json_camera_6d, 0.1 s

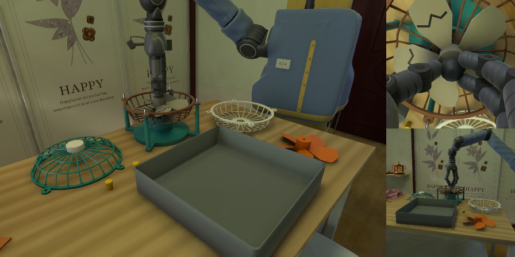R -114 -132 796, 0 90 43, -9 -43 90, 18, tips 0 -21 176, 15 19 178, -15 20 178. Base. Camera 384, -1 -90 -43
{"arm": {"position": [-0.114, -0.132, 0.796], "rotation": [-0.996, 0.042, -0.081, -0.091, -0.426, 0.900], "gripper": 0.018, "thumb": [0.000, -0.021, 0.176], "index": [0.015, 0.019, 0.178], "middle": [-0.015, 0.020, 0.178]}, "base": [0.000, 0.000, 0.000]}

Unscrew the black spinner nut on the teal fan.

{"arm": {"position": [-0.112, -0.132, 0.796], "rotation": [-0.864, 0.218, -0.454, -0.503, -0.368, 0.782], "gripper": 0.004, "thumb": [0.000, -0.006, 0.170], "index": [0.015, 0.008, 0.174], "middle": [-0.015, 0.010, 0.174]}, "base": [0.000, 0.000, 0.000]}
